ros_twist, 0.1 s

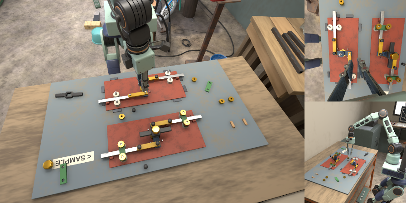R 502 20 149, -3 6 -100, 96 29 -1, 19. Base. Camera 863 -27 615, -51 12 -85, 20 98 2

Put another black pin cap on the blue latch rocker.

twist: {linear: {x: 0.271, y: -0.036, z: 0.005}, angular: {x: 0.09, y: 0.00, z: -1.82}}
gripper: {position: 0.032}
cmd_vel: {linear: {x: 0.000, y: 0.000}, angular: {z: 0.00}}
